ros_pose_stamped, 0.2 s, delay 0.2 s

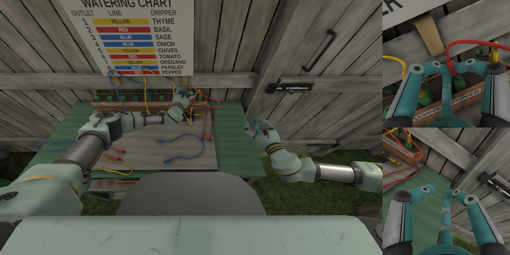R 480 -301 161, 97 10 -22, 10 -100 -1, 17, tips 0 -34 147, 8 4 147, -6 3 146. L 745 36 139, 97 -20 -11, -18 -97 18, 8, tips 0 26 130, 6 3 132, -3 0 132. Base. Head 0 53. Camera 100 -2 633, 60 0 -80, 0 -100 0
right_pose: {position: {x: 0.4796, y: -0.3009, z: 0.1613}, orientation: {x: -0.781, y: -0.037, z: -0.623, w: 0.033}}
right_gripper: {position: 0.0173}
right_thumb: {thumb_x: 0.0000, thumb_y: -0.0342, thumb_z: 0.1466}
right_index: {index_x: 0.0079, index_y: 0.0040, index_z: 0.1471}
right_middle: {middle_x: -0.0062, middle_y: 0.0031, middle_z: 0.1456}
left_pose: {position: {x: 0.7445, y: 0.0360, z: 0.1392}, orientation: {x: 0.745, y: -0.006, z: 0.654, w: 0.129}}
left_gripper: {position: 0.0076}
left_thumb: {thumb_x: 0.0000, thumb_y: 0.0256, thumb_z: 0.1304}
left_index: {index_x: 0.0060, index_y: 0.0026, index_z: 0.1319}
left_middle: {middle_x: -0.0032, middle_y: -0.0002, middle_z: 0.1323}
base: {forward: 0.0000, left: 0.0000, turn_left: 0.000}
head: {pan: -0.002, tilt: 0.921}

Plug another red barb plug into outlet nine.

right_pose: {position: {x: 0.4796, y: -0.3008, z: 0.1613}, orientation: {x: -0.780, y: -0.036, z: -0.623, w: 0.033}}
right_gripper: {position: 0.0163}
right_thumb: {thumb_x: 0.0000, thumb_y: -0.0342, thumb_z: 0.1460}
right_index: {index_x: 0.0067, index_y: 0.0042, index_z: 0.1466}
right_middle: {middle_x: -0.0049, middle_y: 0.0034, middle_z: 0.1451}
left_pose: {position: {x: 0.7446, y: 0.0356, z: 0.1493}, orientation: {x: 0.746, y: -0.006, z: 0.653, w: 0.129}}
left_gripper: {position: 0.0173}
left_thumb: {thumb_x: 0.0000, thumb_y: 0.0172, thumb_z: 0.1262}
left_index: {index_x: -0.0146, index_y: 0.0079, index_z: 0.1148}
left_middle: {middle_x: 0.0142, middle_y: 0.0082, middle_z: 0.1152}
base: {forward: 0.0001, left: -0.0002, turn_left: 0.000}
head: {pan: 0.000, tilt: 0.920}
